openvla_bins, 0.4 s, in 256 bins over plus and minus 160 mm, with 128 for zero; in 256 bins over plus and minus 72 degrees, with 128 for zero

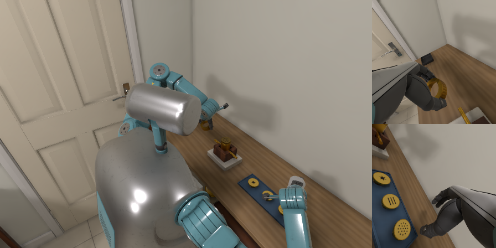R 424 278 852, 31 66 68, 49 -73 48, 65, tips 15 7 125, 21 87 126, 4 87 125. L 110 4 1148, 29 66 69, 57 47 -68, 51, tips 15 -14 124, 22 -79 125, 5 -81 126. Base. Camera 1676, -3 -81 -59

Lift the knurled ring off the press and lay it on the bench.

128 128 128 128 128 128 172 128 128 128 128 128 128 128 128 128 117 138 149 141 154 158 96 128 128 128 128 128 128 128 128 128 128 128 128
